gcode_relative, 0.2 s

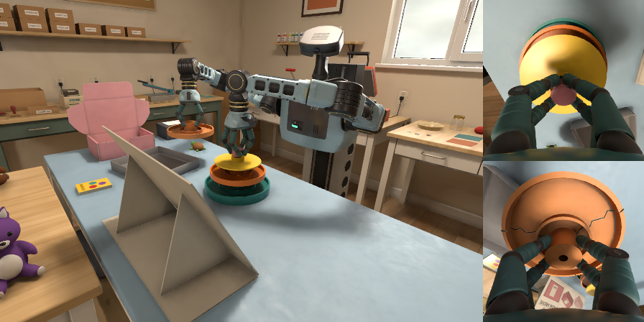R 483 -308 170, 11 15 -98, -81 59 0, 31, tips 19 -23 130, 19 25 131, -19 23 131, -19 -25 131. L 507 7 142, 0 0 -100, 98 -19 0, 2, tips 20 6 131, 19 -12 130, -19 -16 130, -19 17 130. Base. Camera 1081 627 438, -64 -67 -37, -73 68 2

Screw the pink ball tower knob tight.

T1 G91 G1 X0.0 Y0.0 Z0.0 A0.0 B0.0 C0.0 S16.5
T2 G91 G1 X0.1 Y-0.6 Z-0.7 A0.0 B0.0 C-23.5 S0.0
T2 M100 (thumb) 0.1 -3.1 -2.1
T2 M100 (index) 0.0 4.6 -3.1
T2 M100 (middle) 0.0 5.2 -2.1
T2 M100 (ring) 0.0 -4.7 -2.1
